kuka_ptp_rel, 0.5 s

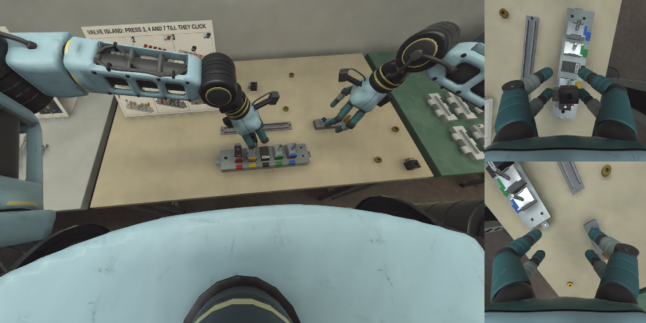R joints 94 87 -95 120 -84 78 -119, 411 -330 165, 11 19 -98, 87 -48 1, 67, tips 19 -42 131, 19 42 131, -19 41 131, -19 -41 131. L joints 100 22 -103 114 90 -54 101, 372 -77 160, 6 -41 -91, -99 -14 0, 35, tips 19 26 131, 19 -26 131, -19 -27 131, -19 27 131. Torso joints 714. Base. Camera 112 -7 570, 39 -4 -92, -9 -100 0

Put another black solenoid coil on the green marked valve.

R: PTP_REL {A1 0.25, A2 -0.14, A3 0.23, A4 0.15, A5 0.13, A6 0.42, A7 0.34}
R: GRIP(67.0)
L: PTP_REL {A1 -4.30, A2 -14.16, A3 -0.22, A4 -14.76, A5 1.38, A6 0.52, A7 -7.05}
L: GRIP(35.3)
SET_torso({t1 -2.1})
